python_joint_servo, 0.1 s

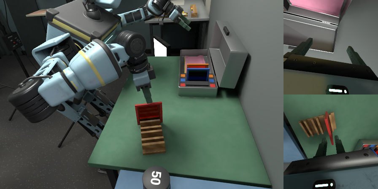R joints 135 75 -86 117 -82 95 -153, 452 -370 145, 17 5 -98, -27 96 1, 26. L joints 120 49 -67 118 55 -91 62, 588 227 222, 76 2 -65, -1 100 2, 110. Torso joints 364. Base. Camera 570 -889 542, -21 78 -58, 98 20 -9
right.servo_j([2.360, 1.306, -1.503, 2.043, -1.437, 1.662, -2.664])
right.gripper.move(0.026)
left.servo_j([2.093, 0.855, -1.164, 2.066, 0.956, -1.584, 1.090])
left.gripper.move(0.110)
torso.move(0.364)
base.move(0.000, 0.000, 0.000)

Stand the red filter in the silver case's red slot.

right.servo_j([2.349, 1.309, -1.507, 2.049, -1.447, 1.652, -2.659])
